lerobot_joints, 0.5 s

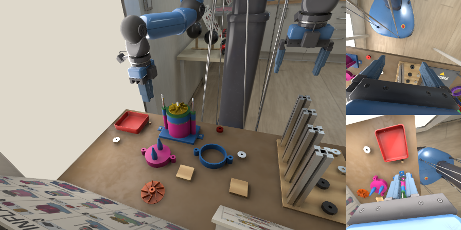R joints 15 -12 107 1 -96 -105, 353 -287 135, 0 1 -100, -100 1 0, 17. L joints -19 -35 137 0 -102 19, 212 171 213, 0 0 -100, 0 100 0, 94. Torso joints 822. Base. Camera 830 22 462, -73 -33 -60, -36 93 -8
{"right_j1.pos": 15.2, "right_j2.pos": -11.5, "right_j3.pos": 107.4, "right_j4.pos": 0.6, "right_j5.pos": -96.3, "right_j6.pos": -104.5, "right_grip.pos": 18, "left_j1.pos": -18.6, "left_j2.pos": -35.2, "left_j3.pos": 136.9, "left_j4.pos": 0.0, "left_j5.pos": -101.7, "left_j6.pos": 18.6, "left_grip.pos": 100, "t1.pos": 821.7, "forward.pos": 0.0, "left.pos": 0.0, "turn_left.pos": 0.0}

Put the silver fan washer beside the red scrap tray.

{"right_j1.pos": 18.1, "right_j2.pos": -8.9, "right_j3.pos": 87.8, "right_j4.pos": 0.1, "right_j5.pos": -78.9, "right_j6.pos": -107.6, "right_grip.pos": 14, "left_j1.pos": -18.6, "left_j2.pos": -35.2, "left_j3.pos": 136.9, "left_j4.pos": 0.0, "left_j5.pos": -101.7, "left_j6.pos": 18.6, "left_grip.pos": 100, "t1.pos": 821.8, "forward.pos": 0.0, "left.pos": 0.0, "turn_left.pos": 0.0}
